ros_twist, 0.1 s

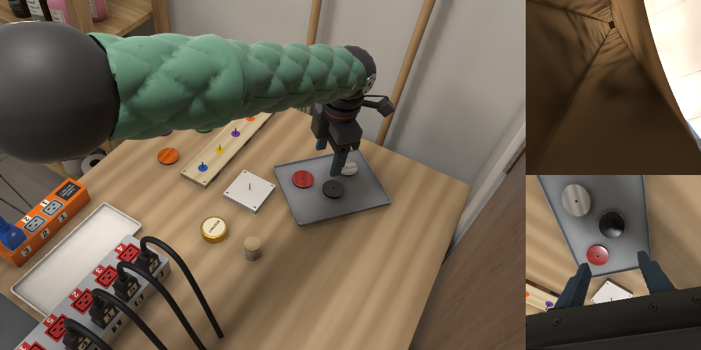R 880 -413 918, 0 0 -100, -9 -100 0, 64. L 428 150 645, 0 0 -100, 0 -100 0, 110. Camera 492 -911 1573, 29 58 -76, 92 -39 5

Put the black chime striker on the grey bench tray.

right_twist: {linear: {x: 0.000, y: 0.000, z: 0.000}, angular: {x: 0.00, y: 0.00, z: 0.00}}
right_gripper: {position: 0.064}
left_twist: {linear: {x: 0.000, y: 0.000, z: 0.000}, angular: {x: 0.00, y: 0.00, z: 0.00}}
left_gripper: {position: 0.110}
